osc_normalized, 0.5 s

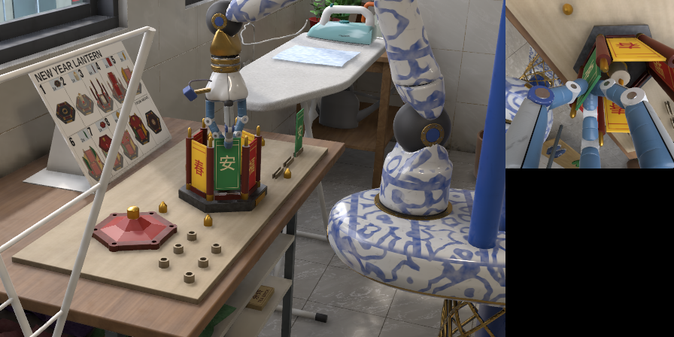R 452 4 166, -5 2 -100, 29 -96 -3, 1, tips 0 -11 146, 6 4 146, -6 4 146. Base. Camera 187 1442 671, 14 -92 -36, -99 -16 3

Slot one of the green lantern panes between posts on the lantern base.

[-0.001, -0.001, -0.078, -0.002, 0.005, 0.002, 1.00, 0.000, 0.000, 0.000, 0.000, 0.000, 0.000, 0.000, 0.000, 0.000, 0.000, 0.000, 0.000]
